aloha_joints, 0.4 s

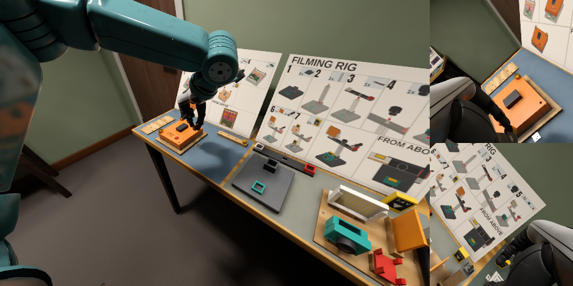R joints 135 75 -68 121 92 -100 46, 478 -332 217, 0 0 -100, 100 0 0, 16, tips 15 25 125, 15 69 126, 6 43 74. L joints 152 29 -126 103 98 -99 138, 565 247 99, 1 -1 -100, -20 -98 0, 4, tips 16 -33 124, 17 -58 125, 6 -45 63. Torso joints 97. Base. Head 24 41. Camera 249 34 352, 69 31 -66, 41 -91 0
[2.657, 0.499, -2.191, 1.797, 1.718, -1.734, 2.407, 0.04, 0.016, -0.033, 0.124, 0.017, -0.058, 0.125, 0.006, -0.045, 0.063, 2.356, 1.303, -1.186, 2.119, 1.610, -1.751, 0.806, 0.17, 0.015, 0.025, 0.125, 0.015, 0.069, 0.126, 0.006, 0.043, 0.074, 0.097, 0.000, 0.000, 0.000, 0.421, 0.720]

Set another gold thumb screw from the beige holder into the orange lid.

[2.632, 0.588, -2.260, 1.836, 1.814, -1.806, 2.698, 0.00, 0.017, -0.044, 0.121, 0.018, -0.049, 0.122, 0.006, -0.045, 0.063, 2.357, 1.302, -1.186, 2.119, 1.610, -1.752, 0.807, 0.17, 0.015, 0.024, 0.125, 0.015, 0.069, 0.126, 0.006, 0.044, 0.074, 0.097, 0.000, 0.000, 0.000, 0.421, 0.720]
